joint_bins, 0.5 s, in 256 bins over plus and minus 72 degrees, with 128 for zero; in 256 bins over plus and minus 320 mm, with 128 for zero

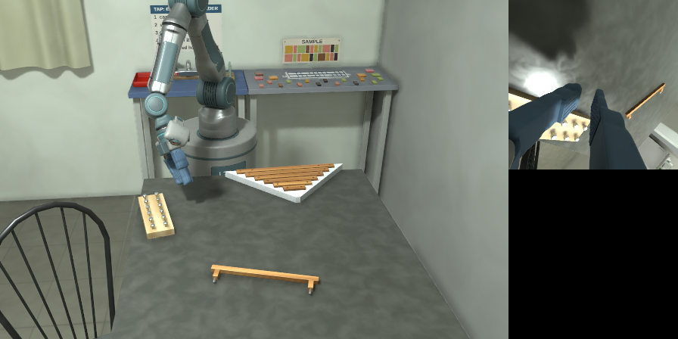R joints 44 20 125 59 35 -26, 461 -247 851, 51 20 -84, 78 31 55, 19. Torso joints 51. Base. Camera 1766 -554 1584, -82 34 -46, 38 93 0

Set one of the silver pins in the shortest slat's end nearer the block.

128 128 128 128 128 128 54 128 130 85 136
